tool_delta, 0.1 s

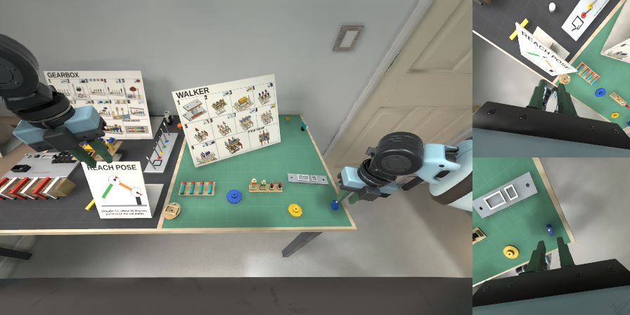R 341 452 224, 1 100 1, 97 -1 -23, 24. L -329 289 244, 0 100 1, 91 -1 41, 24. Base. Head 0 49. Camera 1314, 0 76 66, 100 0 0

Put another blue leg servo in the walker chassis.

R500500502500500500500 L500500500500500500500 B500500500
